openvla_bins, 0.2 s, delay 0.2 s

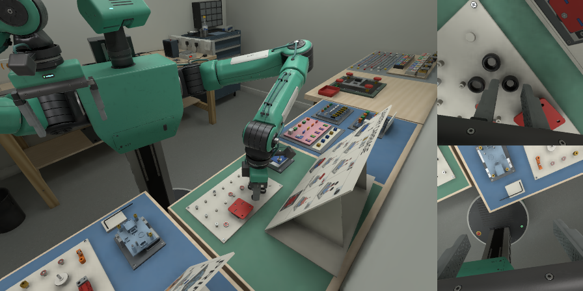R -318 -51 475, 5 82 58, -85 33 -40, 110. L 117 147 687, 4 82 57, -6 57 -82, 30. Camera 556, -5 -82 -58

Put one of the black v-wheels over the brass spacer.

128 128 128 128 128 128 255 128 131 130 128 128 128 69
